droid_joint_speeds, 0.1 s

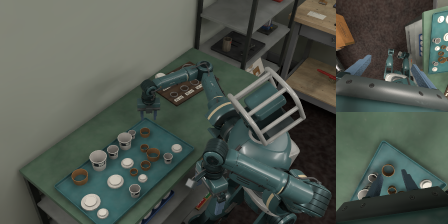R joints 75 109 -74 113 -89 92 -65, 268 -538 115, -2 -8 -100, -94 35 0, 51. L joints 156 31 -121 85 -37 105 -134, 377 176 428, 0 0 -100, 0 -100 0, 110. Torso joints 369. Base. Camera 820 736 1422, -34 -66 -67, -90 44 2

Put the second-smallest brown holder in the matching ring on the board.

[-0.06, -0.41, 0.05, 0.17, 0.10, -0.14, 0.46, 0.53, 0.01, 0.01, 0.00, 0.01, 0.00, 0.00, 0.00, 0.00, 0.000, 0.000, 0.000, 0.00]
